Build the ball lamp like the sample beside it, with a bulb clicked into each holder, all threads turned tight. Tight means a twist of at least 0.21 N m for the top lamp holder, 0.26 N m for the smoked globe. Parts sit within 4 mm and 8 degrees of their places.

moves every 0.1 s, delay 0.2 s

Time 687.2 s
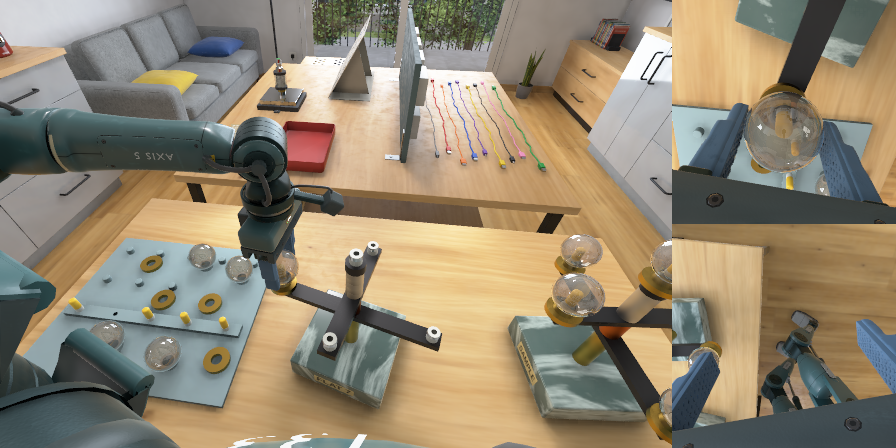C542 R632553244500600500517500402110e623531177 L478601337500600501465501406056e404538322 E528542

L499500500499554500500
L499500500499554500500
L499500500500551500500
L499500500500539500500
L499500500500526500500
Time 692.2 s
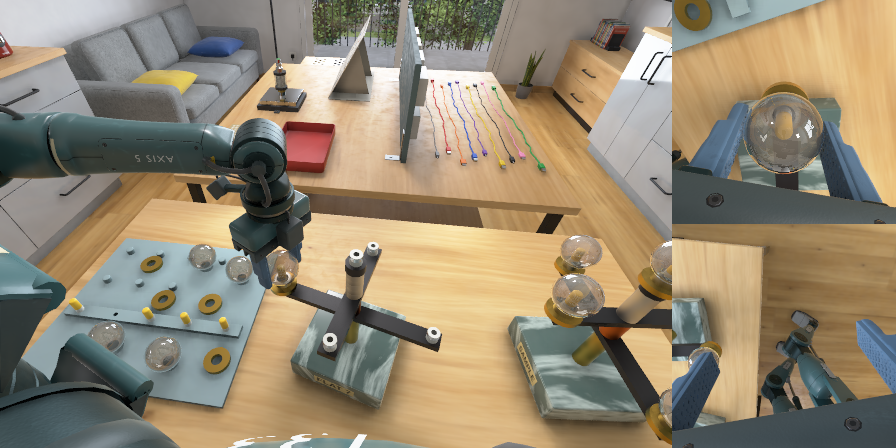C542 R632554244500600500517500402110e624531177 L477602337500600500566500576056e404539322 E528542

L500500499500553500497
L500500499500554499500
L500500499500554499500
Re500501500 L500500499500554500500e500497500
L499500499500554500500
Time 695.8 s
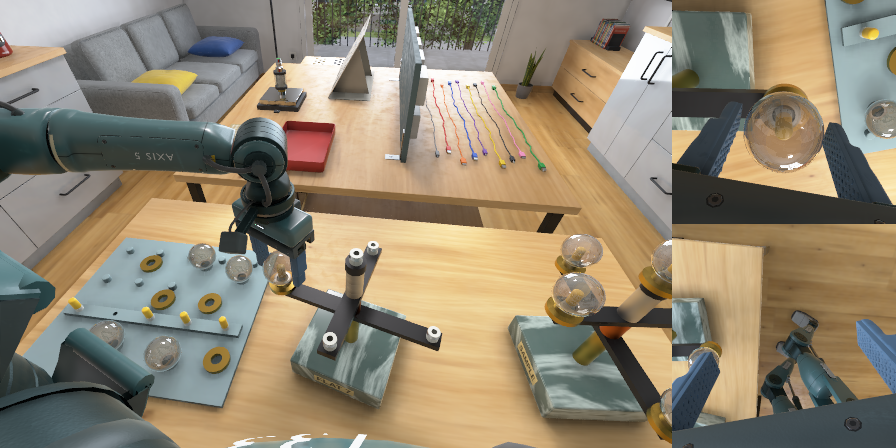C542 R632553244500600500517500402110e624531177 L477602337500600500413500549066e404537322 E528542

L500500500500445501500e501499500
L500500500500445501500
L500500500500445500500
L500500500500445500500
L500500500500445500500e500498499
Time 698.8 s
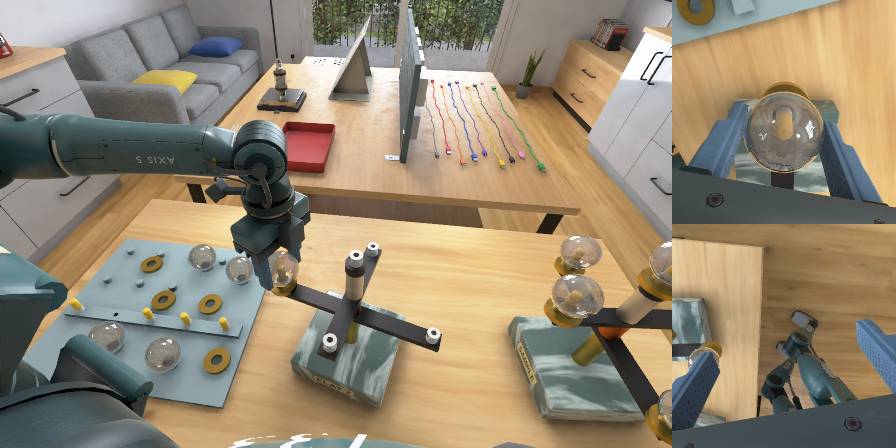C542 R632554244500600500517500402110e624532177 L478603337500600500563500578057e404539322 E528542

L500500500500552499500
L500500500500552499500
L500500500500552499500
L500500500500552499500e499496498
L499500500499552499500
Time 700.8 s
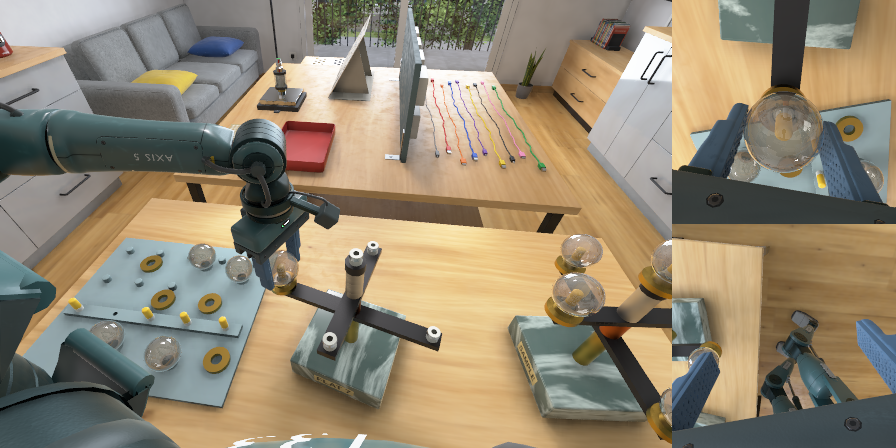C542 R632553244500600500517500402110e623531177 L478602337500600500440500420056e404538322 E528542

L499500500500538500500
L499500500500526500500
L499500500500520500500
L499500500500518500500
L499500500500518500500
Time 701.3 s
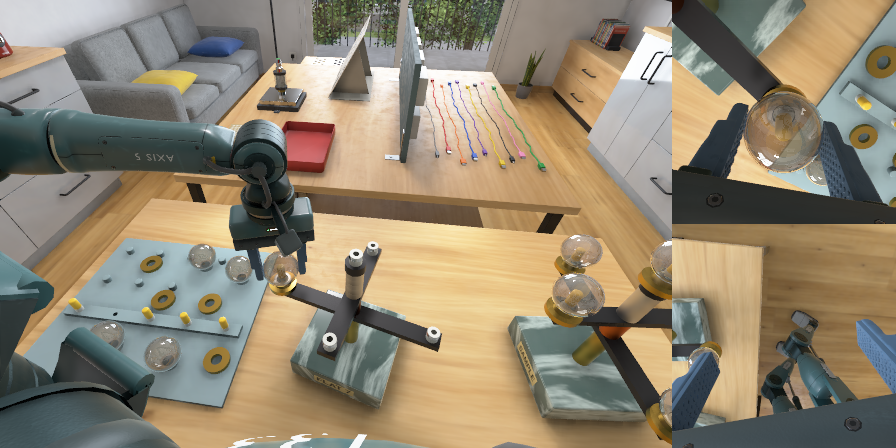C542 R632553244500600500517500402110e623531177 L478602337500600500401500484056e404538322 E528542

L500500500500519500500
L500500500500519500500
L500500500500500500500
hold
hold
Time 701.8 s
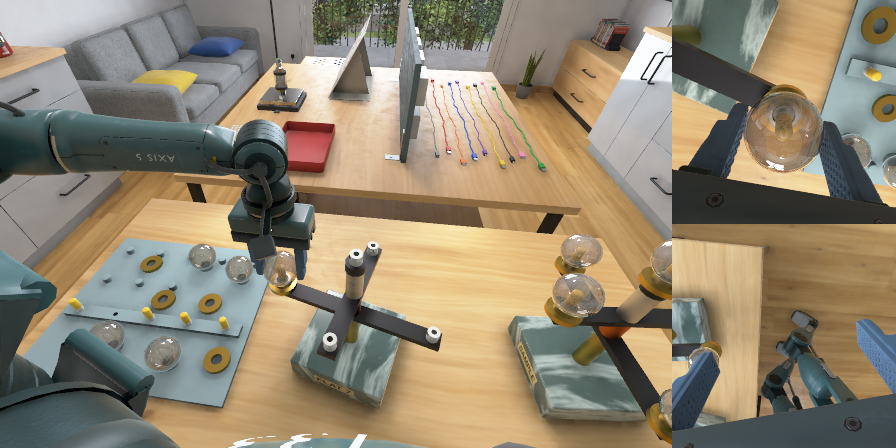C542 R632553244500600500517500402110e623531177 L478602337500600500402500518056e404538322 E528542

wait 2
L500500500500499500504
L500500500500502500500
L500500500500504500500
L500500500500506500500
L500500500500507500500
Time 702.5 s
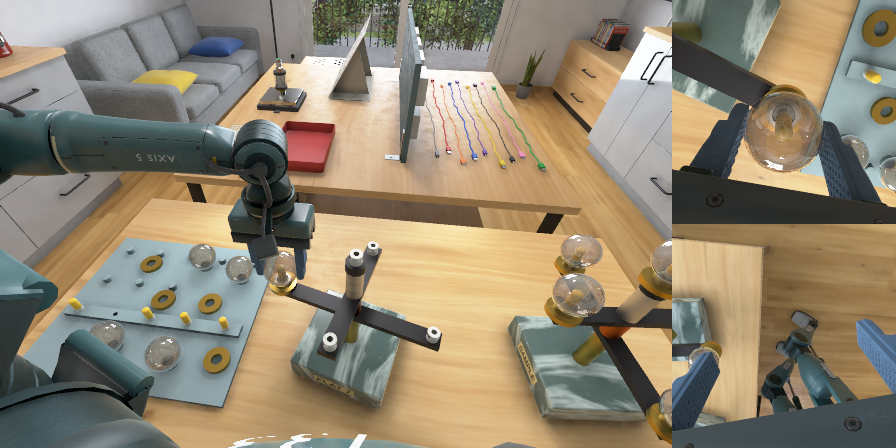C542 R632553244500600500517500402110e623531177 L478602337500600500401500513055e404538322 E528542

L500500500500506500500
hold
hold
L500500500500503500515
hold
hold
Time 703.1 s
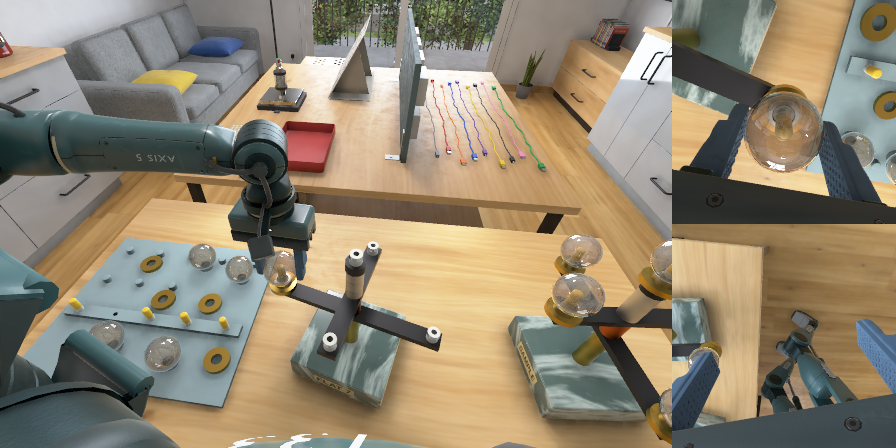C542 R632553244500600500517500402110e623531177 L478602337500600500402500518055e404538322 E528542

L500499500
hold
hold
hold
L500491500
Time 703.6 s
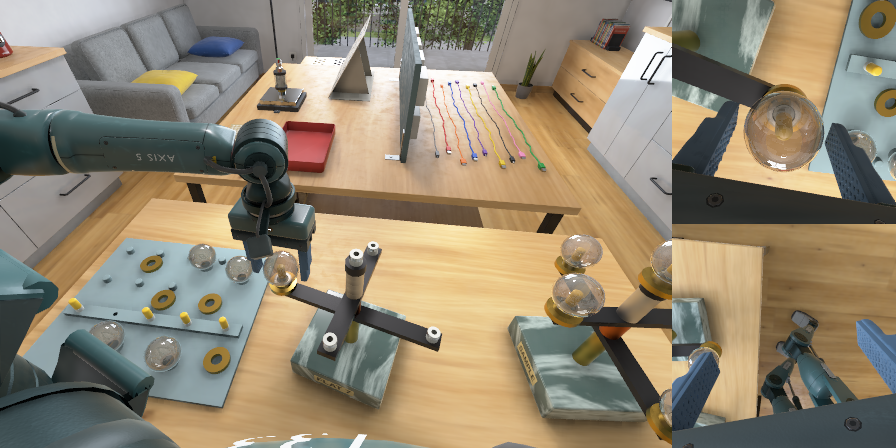C542 R632553244500600500517500402110e623531177 L478602337500600500402500521070e404538322 E528542

L500481500
L500477500
L498477501500498500500
L487473506500487500500
L474472511500476500500
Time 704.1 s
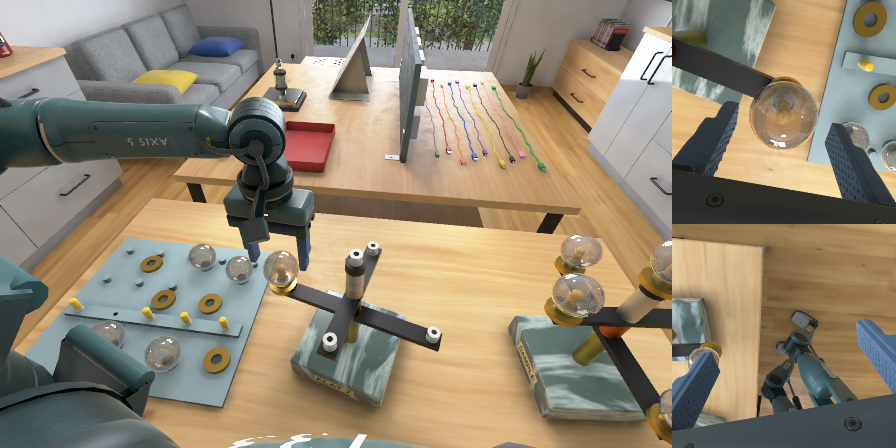C542 R632553244500600500517500402110e623531177 L477594337500600500402500521070e404536322 E528542

L462480515500470500500
L455493518500467500500
L453504519500466500500
L454512520500466501500
L456518520500466501500
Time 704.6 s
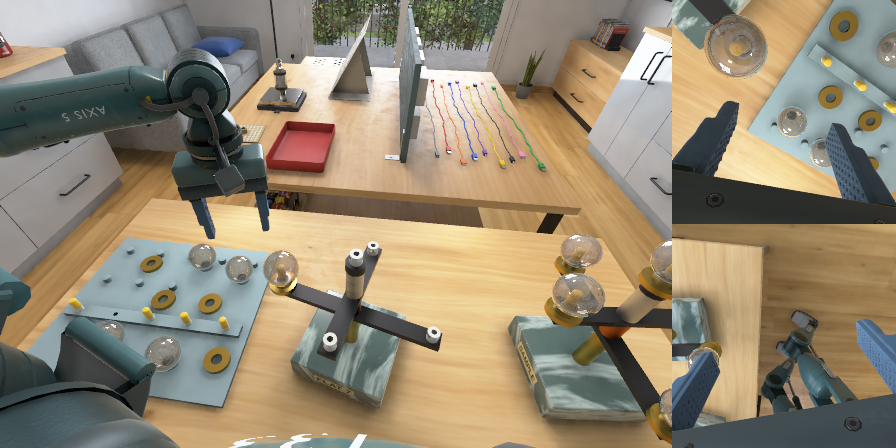C542 R632553244500600500517500402110e623531177 L460585344501600500404501472070e393536312 E528542

L458523519500466500500
L460527518500466500500
L462530519500466501500
L463531519500467501500
L463532518501467501500
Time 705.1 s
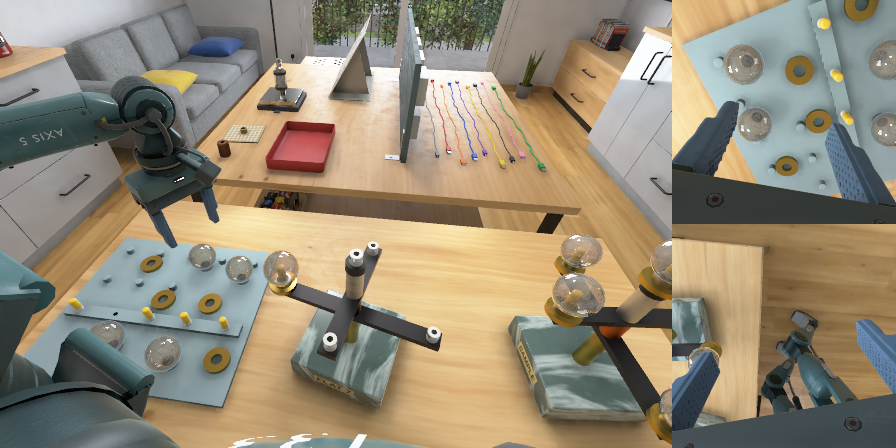C542 R632553244500600500517500402110e624531177 L436597354501600499441500420070e384539300 E528542

L463531517501466500500
L462531517500466500500
L462530518500466500500
L462530519501467501500
L462528518501467501500
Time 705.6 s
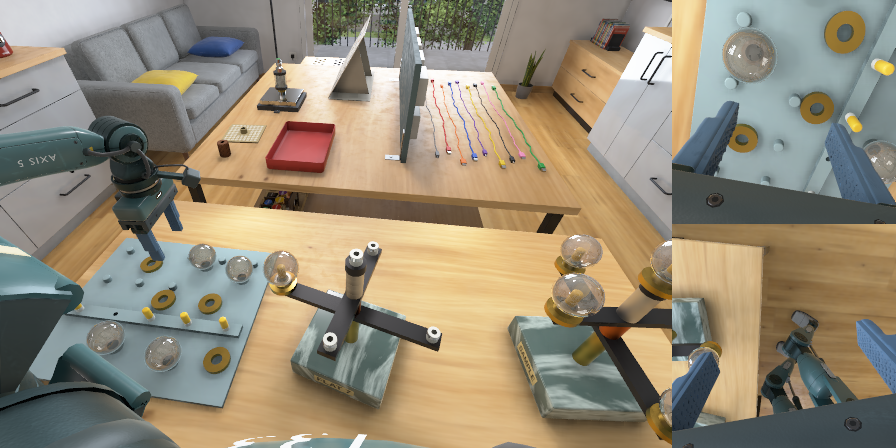C542 R632553244500600500517500402110e623531177 L416614364501600499500499400070e383540298 E528542

L462526517500468500500
L467521515500473500500
L474516511500480501500
L486509506501489501500
hold
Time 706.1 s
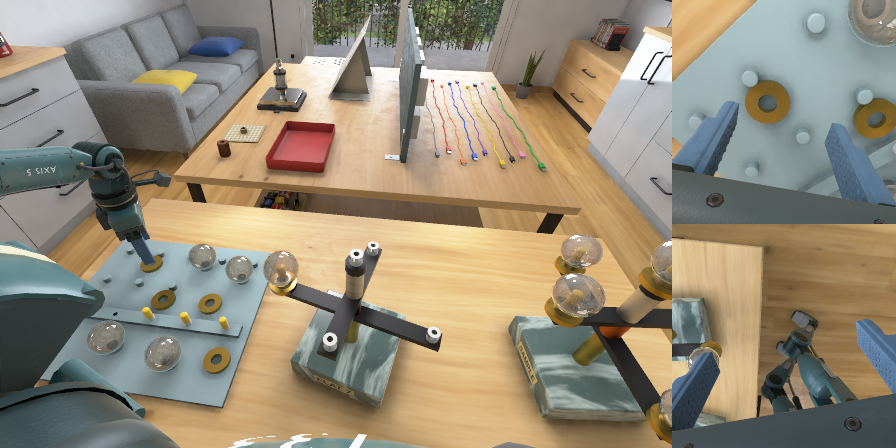C542 R632553244500600500517500402110e624531177 L397628373501600499554499416070e387542304 E528542

hold
L500499500500500500500
hold
L500502501500500500490
L501513501
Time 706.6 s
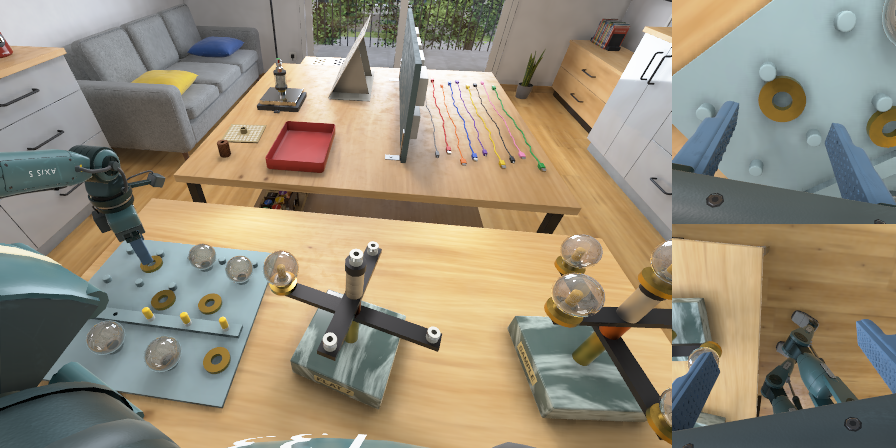C542 R632553244500600500517500402110e623531177 L394629374500600500560500420070e388542306 E528542

L500524501
L500528501
L499524500
L500514500
hold
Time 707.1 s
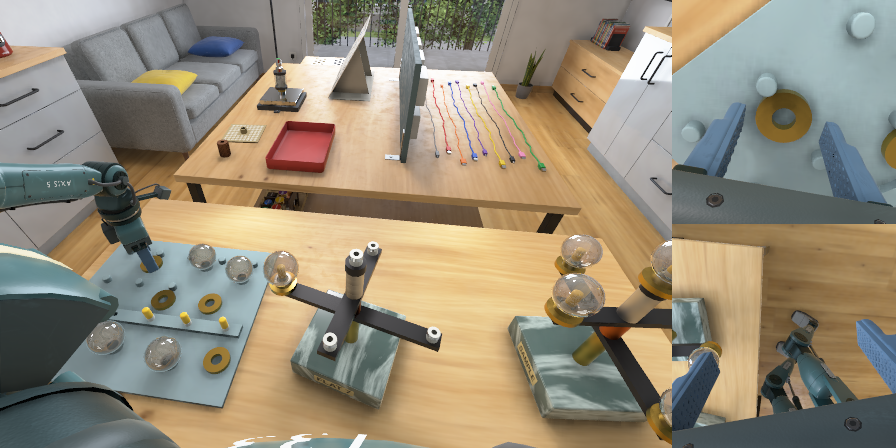C542 R632553244500600500517500402110e623531177 L395639374500600500560500420060e391545309 E528542

hold
hold
hold
L500500500500500500479
hold
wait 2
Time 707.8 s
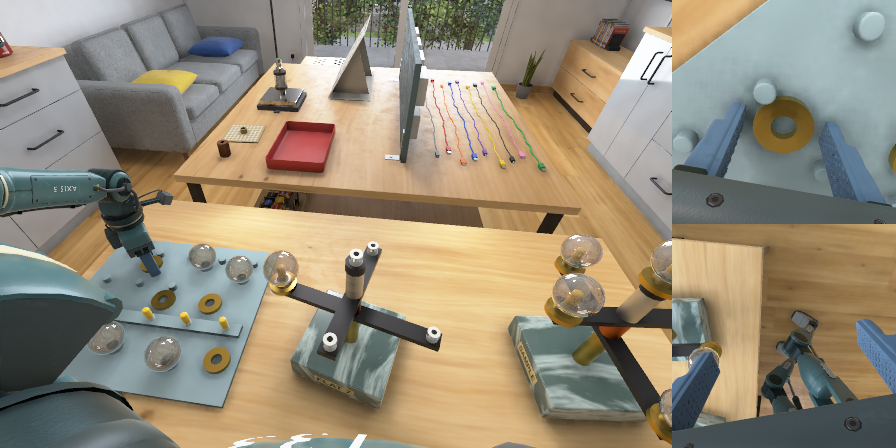C542 R632553244500600500517500402110e623531177 L395641375500600500560500420056e392546310 E528542

L500498499
L504488498500501500500
L511477495500502500492
L526470489500505500500
L538467483500507500500
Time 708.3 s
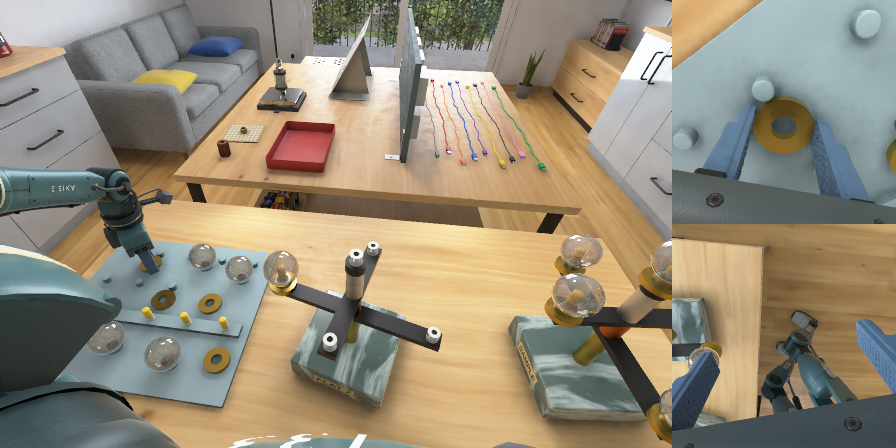C542 R632553244500600500517500402110e624531177 L395639374500600500559500419045e391545309 E528542

L546465481500508499500
L550465480499508499500
L552466481499509500500
L552467483499509500500
L553467486499509499500
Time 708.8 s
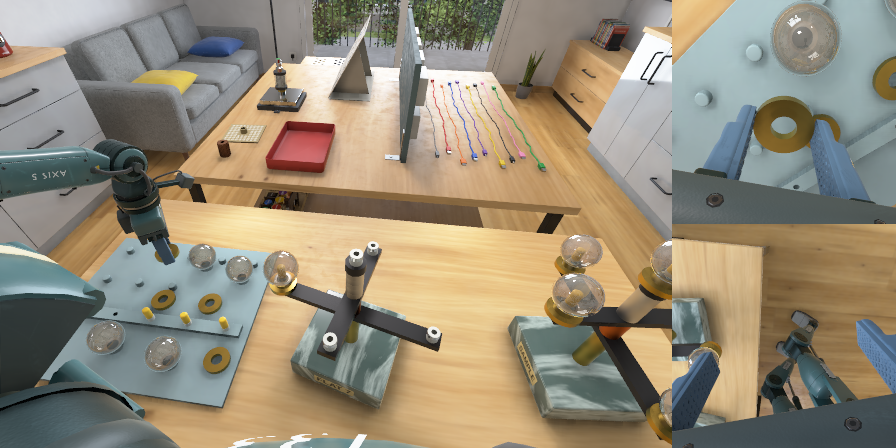C542 R632553244500600500517500402110e624531177 L415621366500600501549500413045e385540301 E528542

L554467488499509499500
L554467491499508500500
L555468493500508500500e520497527
Re499499499 L556470495500509500500e525494530
L556471496500509500500
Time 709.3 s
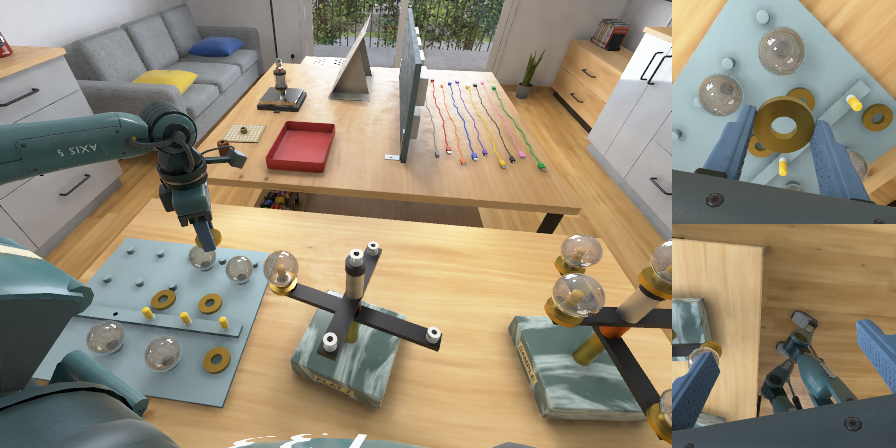C542 R632553244500600500517500402110e624531177 L444603358500600500534500406045e389540307 E528542

L557473496500508500500
L559476496500508499500
L560480494500509499500
L560484491499509500500
L560490487500508500500e550492524
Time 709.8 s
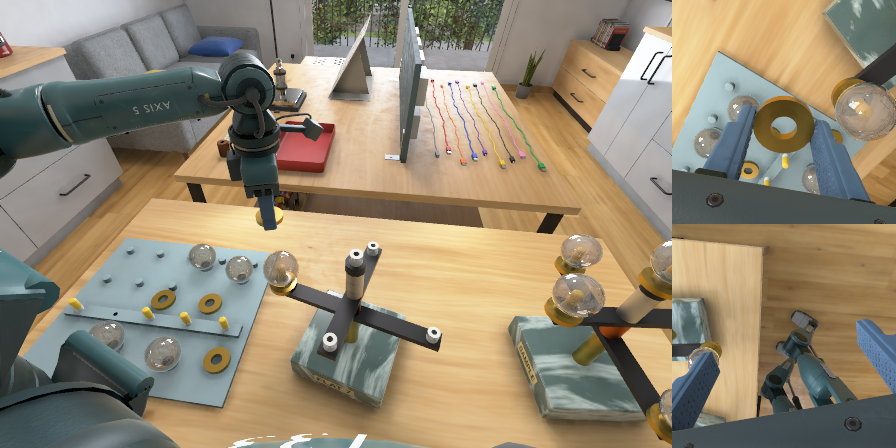C542 R632553244500600500517500402110e623531177 L475588356500600500519500402045e406537324 E528542

L561496483500508500500e549491519
L559503478500509499500e549496515
L556508474500509499500
L553513470500508499500
L551518468500508500500
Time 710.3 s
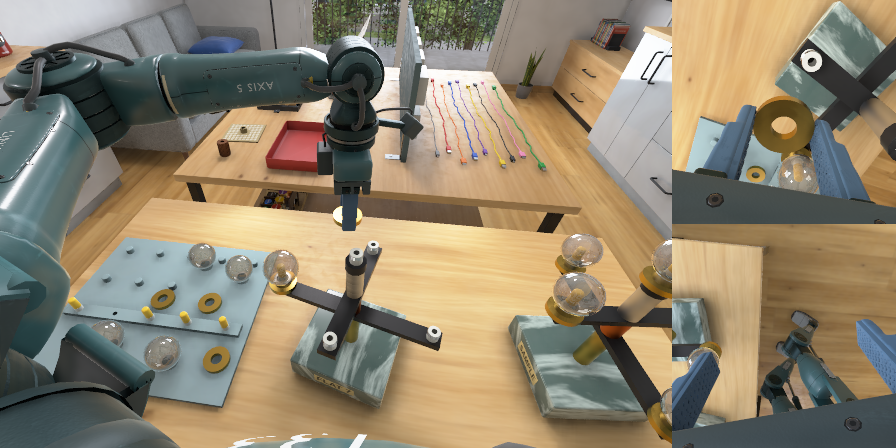C542 R632553244500600500517500402110e623530177 L508583347500600500502500400045e433533336 E528542

L548520467500508500500
L545520467500508499500
L536518472500507499500
L525514479500505499500
L513508488
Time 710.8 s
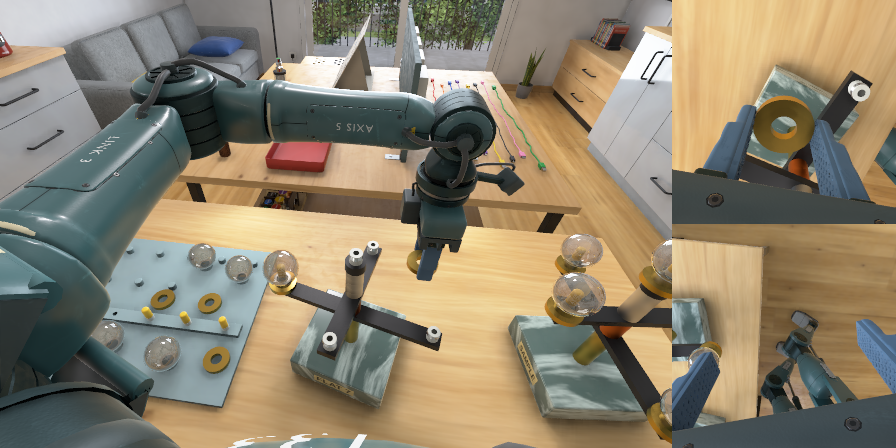C542 R632553244500600500517500402110e623530177 L535593330500600500487500401045e460538338 E528542

L504503496500501500500
hold
hold
hold
hold
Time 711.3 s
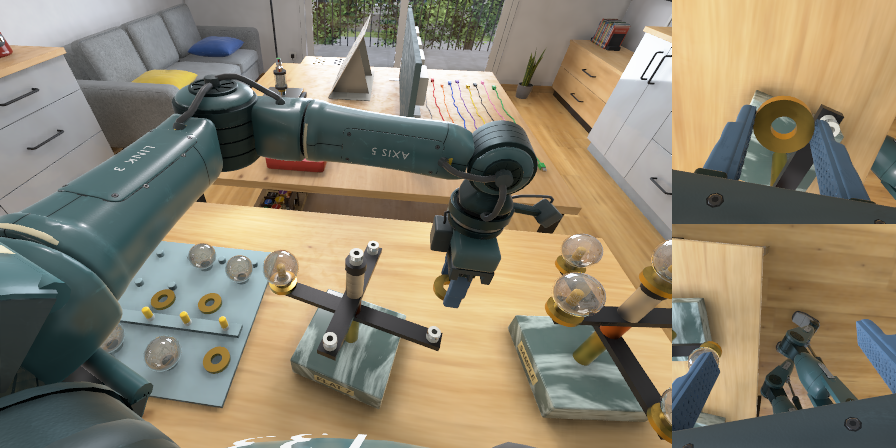C542 R632553244500600500517500402110e623530177 L542597324500600500482500402045e467540336 E528542

B498498505
B494494519
B489489537
B485485549
B485484551
B488487541
B493492523
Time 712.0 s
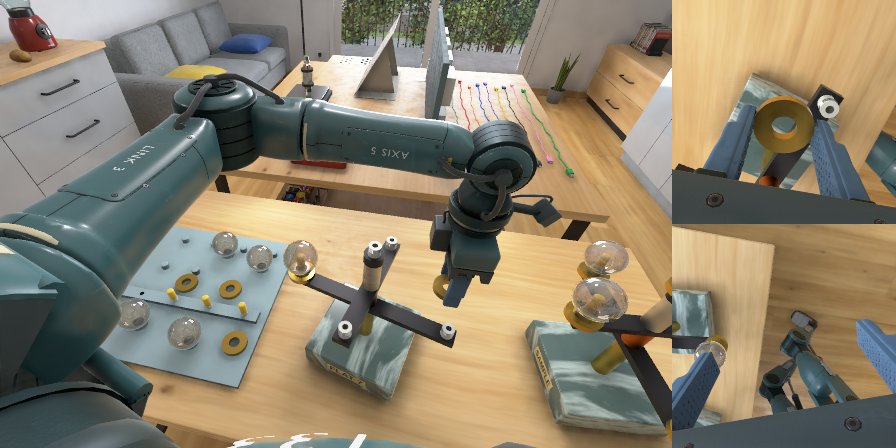C542 R632553244500600500517500402110e623530177 L542597324500600500482500402045e467540336 E528542

hold
hold
hold
hold
hold
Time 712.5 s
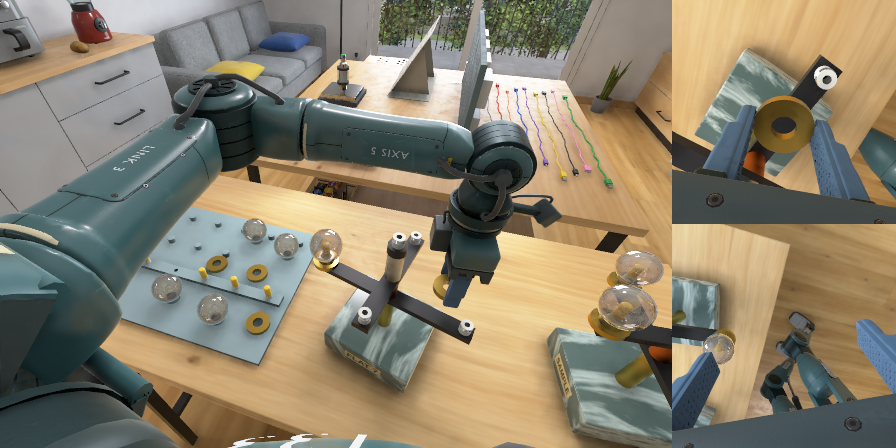C542 R632553244500600500517500402110e623530177 L542597324500600500482500402045e467540336 E528542

L505502493
L510505485
L514510480
L514513479
L510514485
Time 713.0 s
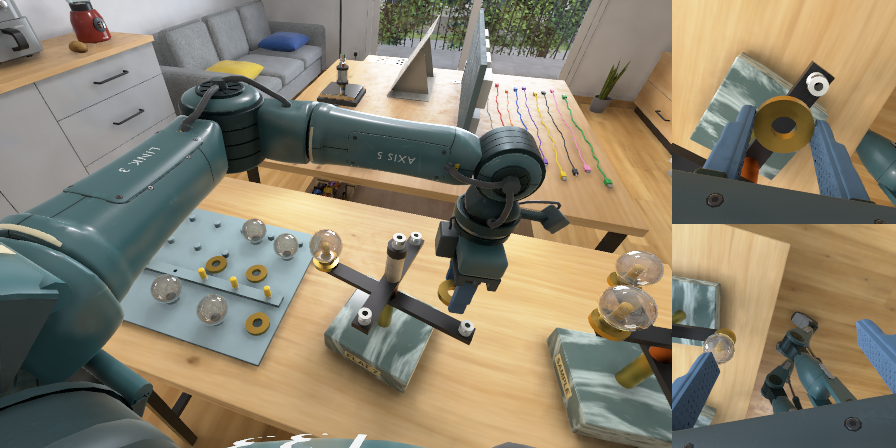C542 R632553244500600500517500402110e623530177 L544598321500600500482500402045e470540336 E528542

L505513493
L501509498
L500503499
hold
hold
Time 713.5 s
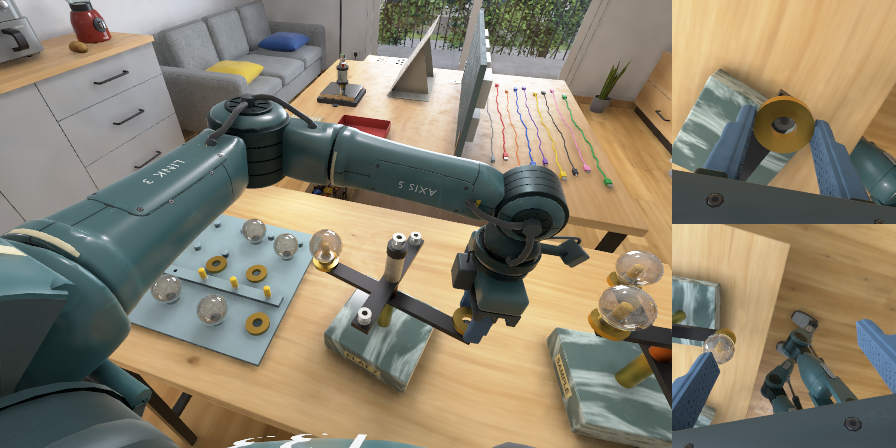C542 R632553244500600500517500402110e623530177 L548605315500600500482500402045e475544334 E528542

L500501500
L500503500
L500505500
L500505500
L500505500
L500505500
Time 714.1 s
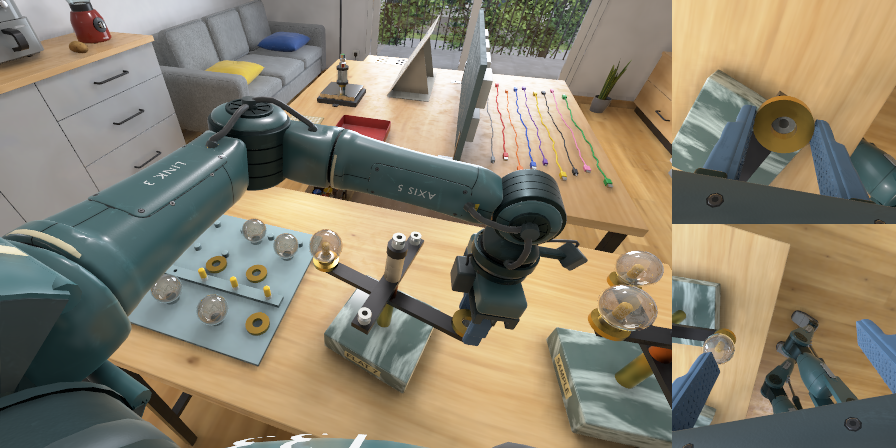C542 R632553244500600500517500402110e623530177 L548606315500600500482500402045e475545334 E528542

L500505500
L500505500
L500505500
L500505500
L500503500
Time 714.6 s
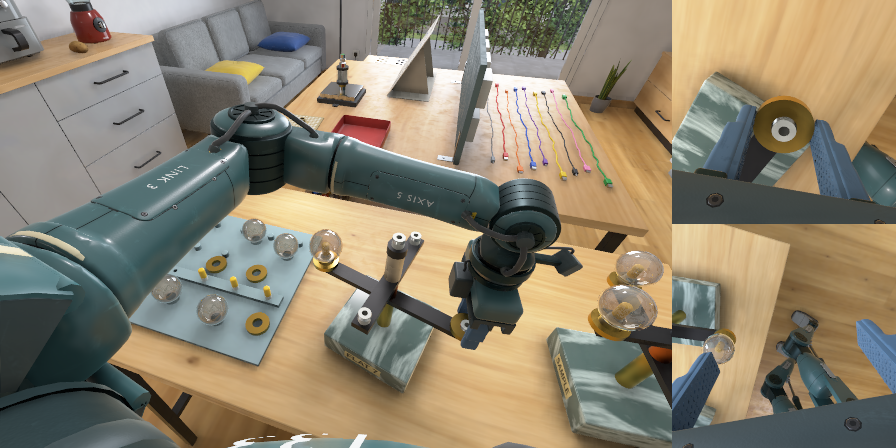C542 R632553244500600500517500402110e623530177 L548609315500600500482500402045e476546334 E528542

L500500500
hold
hold
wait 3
L500500500500500500514
hold
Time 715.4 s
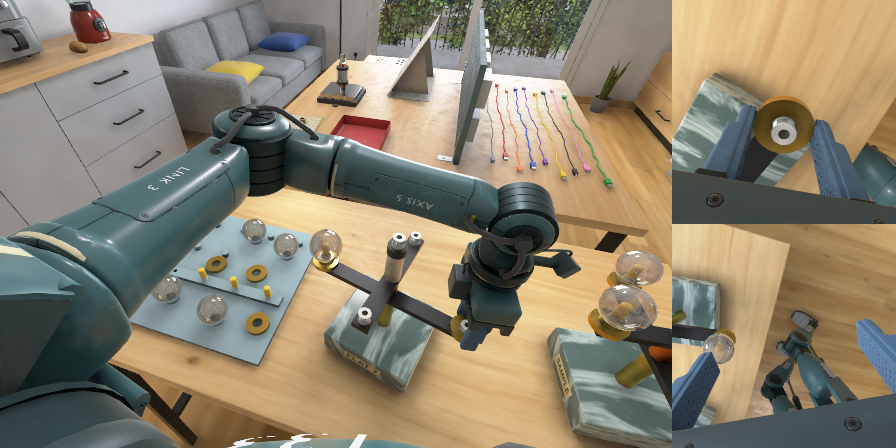C542 R632553244500600500517500402110e623530177 L548610315500600500482500402045e476546334 E528542

L500499500
hold
hold
hold
L500490501
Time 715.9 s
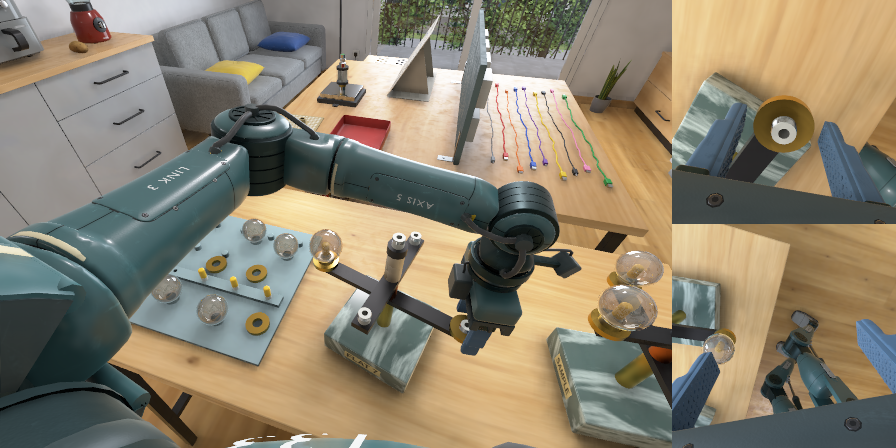C542 R632553244500600500517500402110e623530177 L548609315500600500482500402059e476546334 E528542

L498479500
L488468496
L475462493500499500500
L461464491500498500500
L450471489
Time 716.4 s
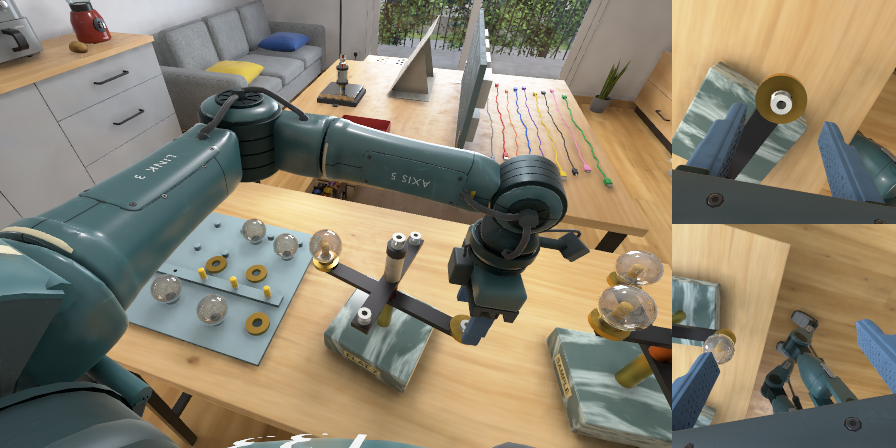C542 R632553244500600500517500402110e623530177 L545599314500600500482500402059e473542335 E528542

L443477489500498501500
L440481492
L439486497499498501500
L439491503
L440497512499498500500
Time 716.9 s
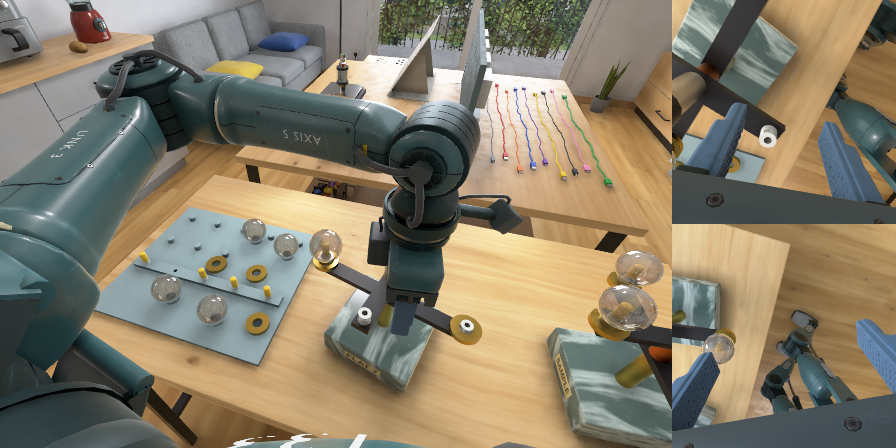C542 R632553244500600500517500402110e623530177 L517585309500600501485501401059e450535338 E528542

L441502519
L445508527500499501500
L450512533500498501500
L454517537
L456520540500499501500
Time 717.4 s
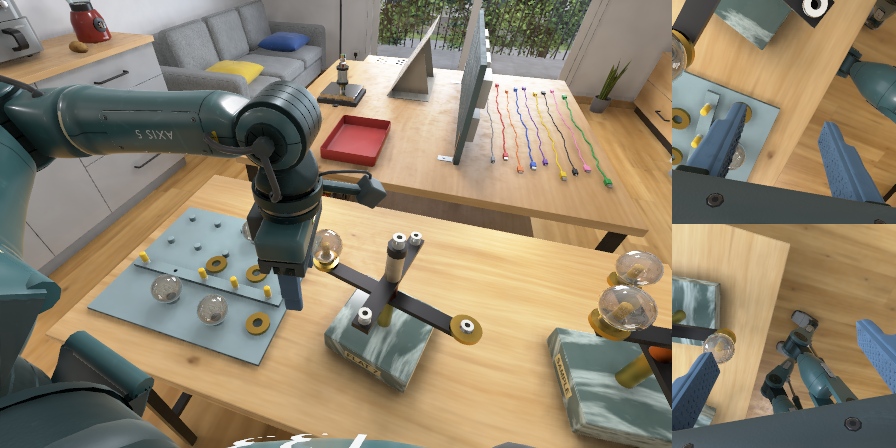C542 R632553244500600500517500402110e623530177 L486586319501600500488500401059e413537328 E528542

L458523540500498501500
L459525539
L458527537501499500500
L457529536501498500500
L456530533
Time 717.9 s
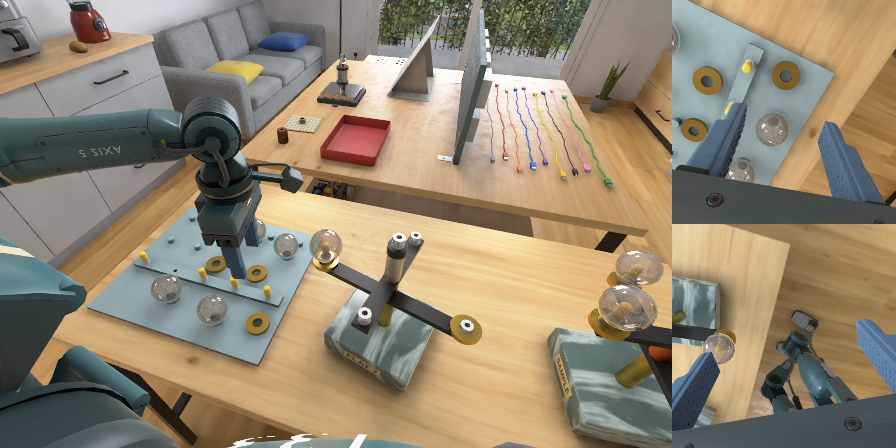C542 R632553244500600500517500402110e623530177 L462598340500600499491499400059e393540312 E528542

L456530531501499500500
L457530528501498500500
L459529526
L465524520
L473518514500499501500
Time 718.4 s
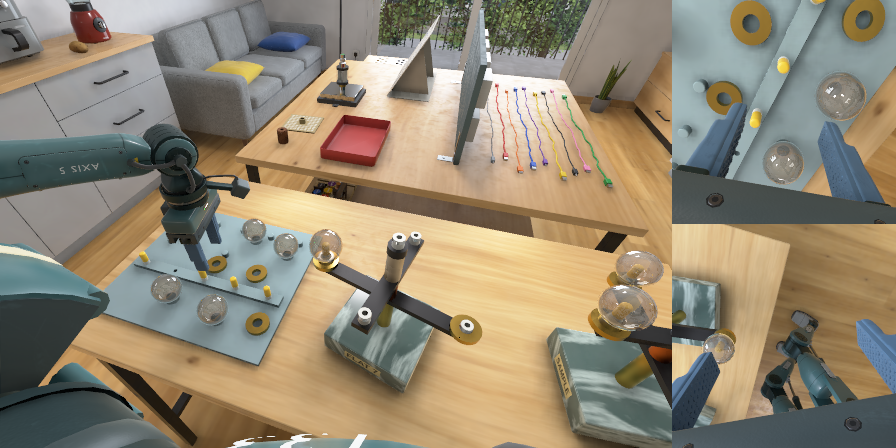C542 R632553244500600500517500402110e623530177 L438614357500600500495500400059e387541304 E528542

L486510508
hold
L501500500501500500500
hold
hold
